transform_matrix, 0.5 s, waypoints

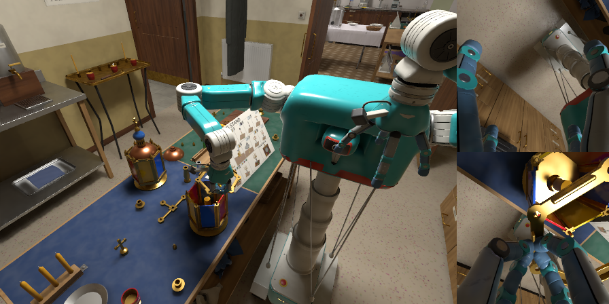R 392 -313 1060, -7 -6 -100, -98 19 6, 2, tips 0 -6 121, 9 0 122, 0 9 122, -7 0 123. L 417 67 1357, -1 0 -100, 0 -100 0, 126, tips 0 73 123, 73 0 123, 0 -73 123, -73 0 123. Base. Camera 872 -16 1645, -70 -39 -60, -48 88 -1
right matrix: -0.184 -0.980 -0.071 0.392 -0.980 0.189 -0.065 -0.313 0.077 0.058 -0.995 1.060; gripper: 0.002; thumb: 0.000 -0.006 0.121; index: 0.009 0.000 0.122; middle: 0.000 0.009 0.122; ring: -0.007 0.000 0.123
left matrix: 1.000 0.001 -0.005 0.417 0.001 -1.000 -0.001 0.067 -0.005 0.001 -1.000 1.357; gripper: 0.126; thumb: 0.000 0.073 0.123; index: 0.073 0.000 0.123; middle: 0.000 -0.073 0.123; ring: -0.073 0.000 0.123
base: 0.000 0.000 0.000

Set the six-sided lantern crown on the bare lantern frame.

right matrix: -0.184 -0.980 -0.073 0.390 -0.980 0.189 -0.069 -0.313 0.081 0.059 -0.995 1.062; gripper: 0.000; thumb: 0.000 0.020 0.099; index: -0.028 0.001 0.084; middle: -0.001 -0.030 0.083; ring: 0.032 0.001 0.073
left matrix: 1.000 0.001 -0.003 0.415 0.001 -1.000 -0.001 0.067 -0.003 0.001 -1.000 1.358
base: 0.033 0.000 -0.004
